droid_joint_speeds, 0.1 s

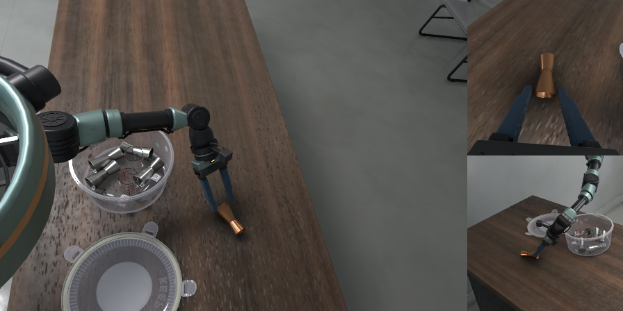R joints 6 75 77 29 68 74 82, 561 -352 895, -20 -62 -76, -95 31 0, 45. Torso joints 577. Camera 151 -498 1706, 55 21 -81, 56 -81 17

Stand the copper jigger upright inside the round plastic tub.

[0.15, -0.06, -0.03, -0.29, -0.03, -0.02, 0.19, 0.43, 0.000]
